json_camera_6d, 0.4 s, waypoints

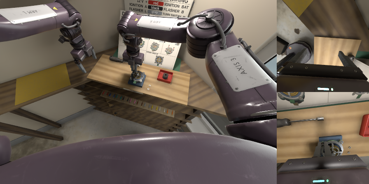R -27 -144 678, 0 50 87, 95 27 -15, 9. L -297 -172 651, 0 50 87, 32 -82 47, 110. Base. Camera 591, 0 -50 -87
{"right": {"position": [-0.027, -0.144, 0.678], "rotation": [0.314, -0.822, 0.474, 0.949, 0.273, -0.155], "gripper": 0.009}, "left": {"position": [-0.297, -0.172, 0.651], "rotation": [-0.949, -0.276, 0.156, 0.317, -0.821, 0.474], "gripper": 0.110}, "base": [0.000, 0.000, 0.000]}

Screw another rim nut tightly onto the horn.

{"right": {"position": [-0.028, -0.144, 0.678], "rotation": [0.912, -0.356, 0.206, 0.411, 0.788, -0.458], "gripper": 0.000}, "left": {"position": [-0.297, -0.172, 0.651], "rotation": [-0.949, -0.275, 0.156, 0.317, -0.822, 0.474], "gripper": 0.110}, "base": [0.000, 0.000, 0.000]}
